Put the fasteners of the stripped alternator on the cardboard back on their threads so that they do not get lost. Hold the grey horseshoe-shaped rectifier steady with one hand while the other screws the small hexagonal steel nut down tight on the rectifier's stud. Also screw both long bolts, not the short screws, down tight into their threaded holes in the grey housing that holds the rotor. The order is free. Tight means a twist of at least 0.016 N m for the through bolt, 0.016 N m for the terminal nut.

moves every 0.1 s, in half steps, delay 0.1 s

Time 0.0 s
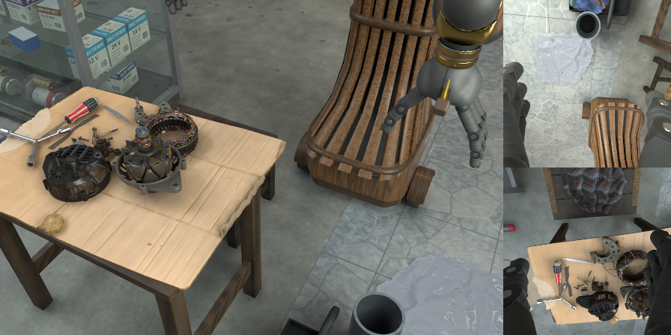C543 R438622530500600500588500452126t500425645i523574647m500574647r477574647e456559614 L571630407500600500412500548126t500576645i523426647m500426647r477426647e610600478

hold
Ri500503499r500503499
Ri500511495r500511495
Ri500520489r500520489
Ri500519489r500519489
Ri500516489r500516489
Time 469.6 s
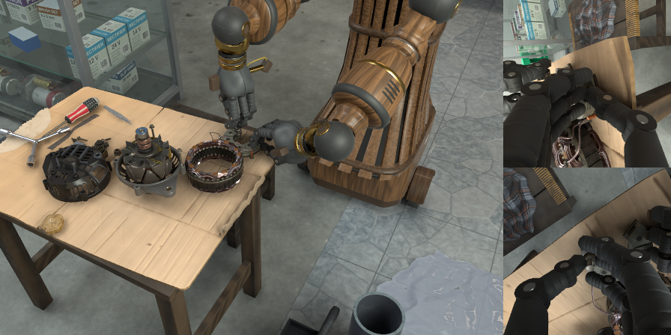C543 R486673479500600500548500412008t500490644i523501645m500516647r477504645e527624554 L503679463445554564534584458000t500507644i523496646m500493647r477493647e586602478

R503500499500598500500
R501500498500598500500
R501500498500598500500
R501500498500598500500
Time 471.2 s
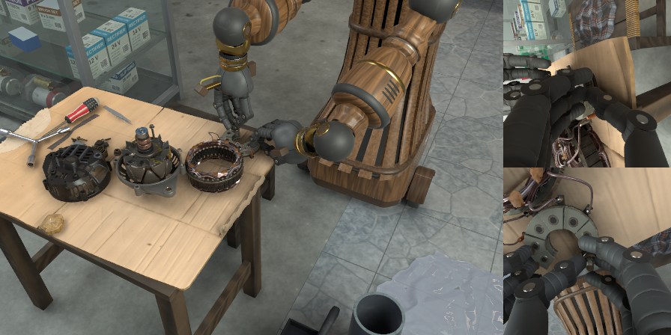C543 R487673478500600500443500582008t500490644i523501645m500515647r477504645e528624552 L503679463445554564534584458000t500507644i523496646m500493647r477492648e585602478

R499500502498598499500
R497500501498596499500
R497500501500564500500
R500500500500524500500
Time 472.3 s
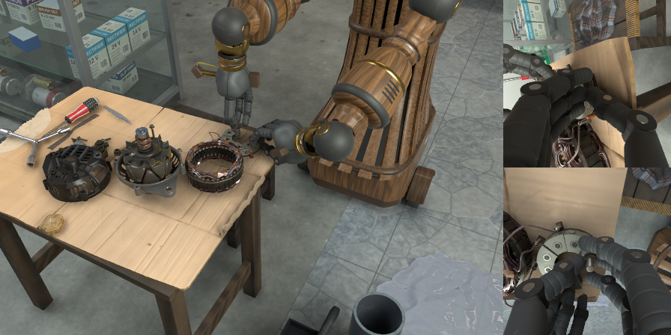C543 R486673478500600500525501597010t500489645i523501645m500517647r477504645e527624553 L503679464445554564534584458000t500507644i523496646m500493647r477492648e585602478

Rt500496500i500505500m500504500r500505500
Rt500492500i500515501m500507500r500512501
Ri500514501m500503499r500511501
Ri500511501m500499499r500509501
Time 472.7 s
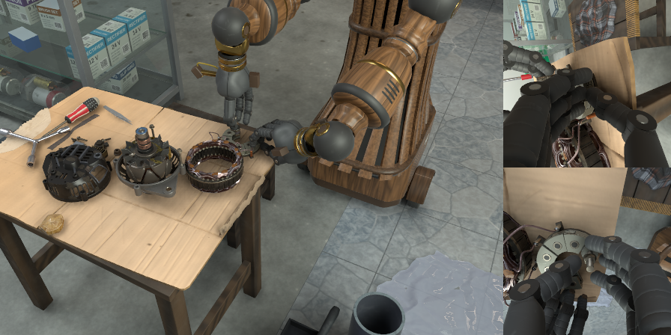C543 R486673478500600500525501597021t500483645i523510645m500522647r477512645e527624553 L503679463445554564534584458000t500507644i523496646m500493647r477492648e585602478

Ri500506501m500497500
R500500500500498500500
R500500500500466500500
R502500501500426500500m500499500
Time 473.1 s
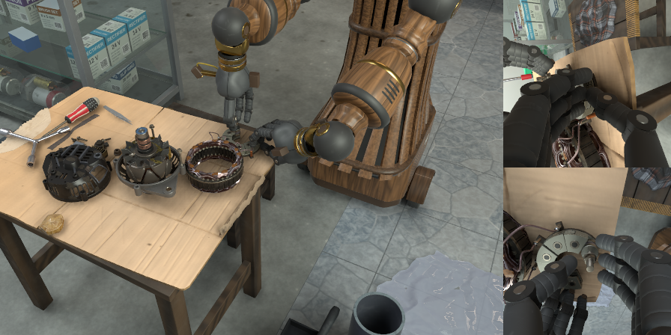C543 R486673478500600499521501598022t500480645i523518646m500520647r477518646e527624553 L503679463445554564534584458000t500507644i523496646m500493647r477492648e585602478

R502498501502406501500
R502498501502402501500
R502500501500402500500
R502500501500402500500
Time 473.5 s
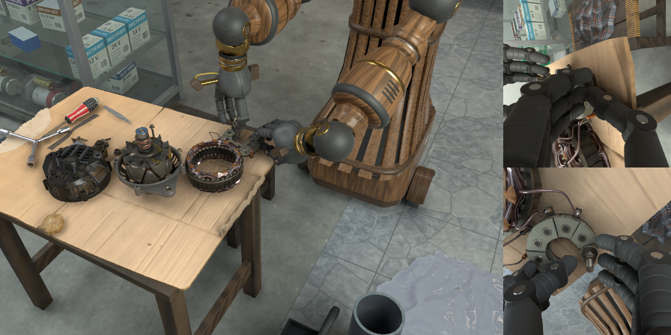C543 R487673478500600500452500588022t500480645i523519647m500519647r477519646e527624553 L503679463445554564534584458000t500507644i523496646m500493647r477492648e585602478

R500500500500402500500
R500500500500402500500
R502500501500402500500
R501500503500402500500
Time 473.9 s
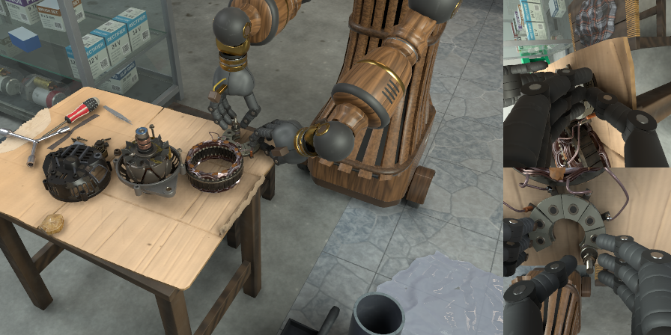C543 R487673478500600500405500531022t500480645i523519647m500519647r477519646e528624553 L503679463445554564534584458000t500507644i523496646m500493647r477492648e585602478

R499500502500402500500
R499500502500402500500
R499498502500402500500
R499498502500402500500
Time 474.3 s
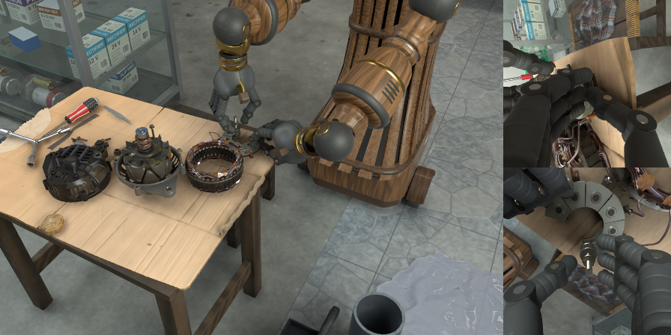C543 R487673478500600500410500457022t500480645i523519647m500519647r477519646e528624553 L503679463445554564534584458000t500507644i523496646m500493647r477492648e585602478

R499500502500402500500
R499500502500402500500
R500500500502402501500
R500500500502400501500
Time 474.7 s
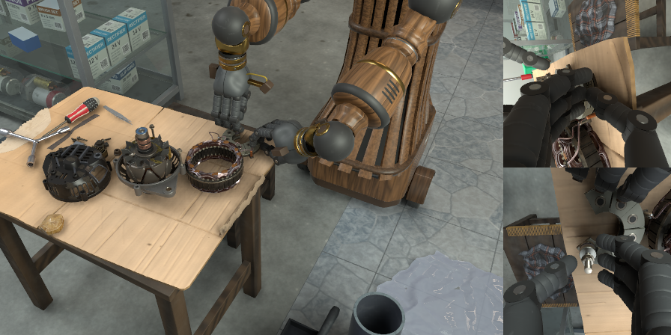C543 R486673479500600500464500407022t500480645i523519647m500519647r477519646e527624554 L503679463445554564534584458000t500507644i523496646m500493647r477492648e585602478

R498500499500400500500
R497500501500402500500
R497498501500402500500
R498498499500402500500
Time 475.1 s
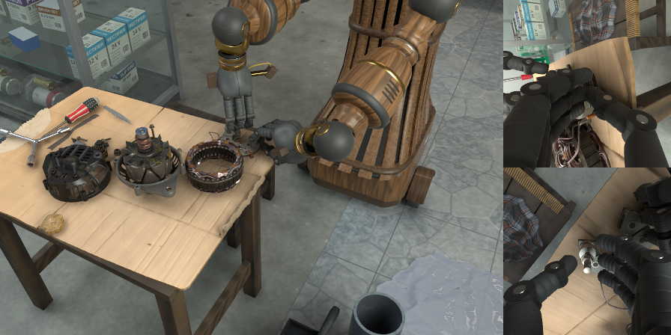C543 R486673479500600500538500408022t500480645i523519647m500519647r477519646e527624553 L503679464445554564534584458000t500507644i523496646m500493647r477492648e585602478

R499500497500402500500
R501500498500402500500
R500500500500402500500
R500500500500402500500
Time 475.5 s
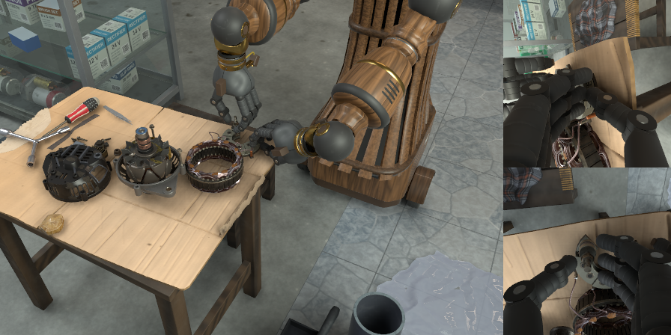C543 R486673478500600500591500459022t500480645i523519647m500519647r477519646e527624553 L503679463445554564534584458000t500507644i523496646m500493647r477492648e585602478

R499500497500402500500
R499498497500414500500
R500498500500452500500
R500500500
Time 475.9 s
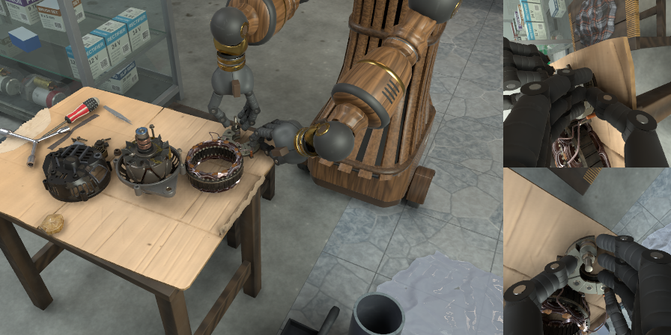C543 R486673478500600500597500524022t500480645i523519647m500519647r477519646e526624553 L503679463445554564534584458000t500507644i523496646m500493647r477492648e585602478

hold
hold
Rt500505500i500495500m500495500r500496500
hold
Ri500495500m500495500r500496500
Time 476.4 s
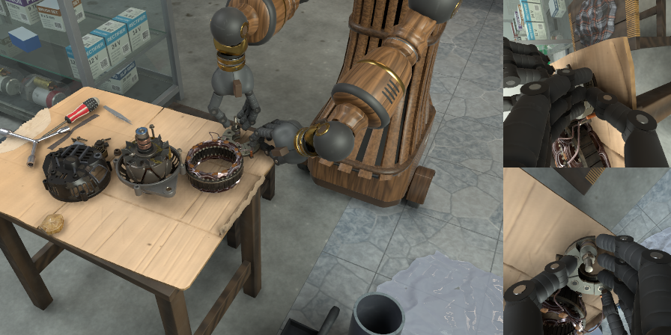C543 R486673478500600500597500526020t500481645i523518647m500518647r477518646e526624553 L503679463445554564534584458000t500507644i523496646m500493647r477492648e585602478

Rt500505500i500495500m500494500r500496500
Rt500505500i500495500m500499499r500496500
Ri500495500m500500499r500496500
Rt500499500i500495500r500496500
